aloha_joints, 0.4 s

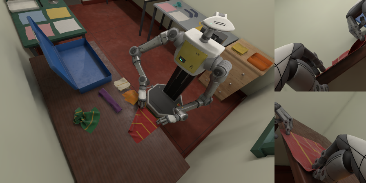R joints 39 40 -69 107 -4 -32 62, 616 7 804, 34 33 -88, 63 61 47, 0, tips 17 40 135, 27 54 136, 8 54 136, -11 47 61. L joints -8 17 -18 103 -15 3 29, 589 201 774, 78 -29 -56, -52 20 -83, 29, tips 15 -28 134, 26 -73 136, 7 -74 135, -11 -43 71. Torso joints 678. Base. Camera 1053 237 1776, -44 -32 -84, -74 66 14
[-0.138, 0.300, -0.323, 1.800, -0.268, 0.060, 0.505, 0.28, 0.015, -0.028, 0.134, 0.026, -0.073, 0.136, 0.007, -0.074, 0.135, -0.011, -0.043, 0.071, 0.688, 0.694, -1.212, 1.868, -0.070, -0.559, 1.085, 0.00, 0.017, 0.040, 0.135, 0.027, 0.054, 0.136, 0.008, 0.054, 0.136, -0.011, 0.047, 0.061, 0.678, 0.000, 0.000, 0.000]

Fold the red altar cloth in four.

[-0.131, 0.305, -0.326, 1.813, -0.268, 0.042, 0.511, 0.16, 0.016, -0.034, 0.134, 0.026, -0.065, 0.136, 0.007, -0.068, 0.136, -0.011, -0.043, 0.071, 0.688, 0.694, -1.212, 1.868, -0.071, -0.559, 1.085, 0.00, 0.019, 0.058, 0.129, 0.024, 0.045, 0.133, 0.006, 0.045, 0.132, -0.011, 0.046, 0.060, 0.678, 0.000, 0.000, 0.000]
